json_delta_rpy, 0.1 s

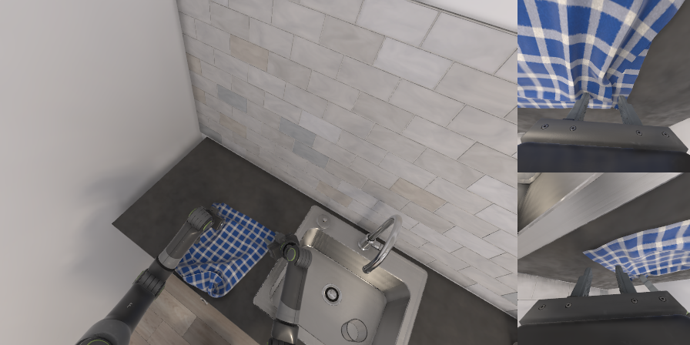R 695 98 229, 28 62 -73, -91 41 0, 43. L 643 347 205, 46 11 -88, -9 99 8, 54. Camera 313 -25 1267, 49 28 -83, 56 -83 6

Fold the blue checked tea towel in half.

{"left": {"position": {"x": 0.2, "y": 0.4, "z": -5.4}}}
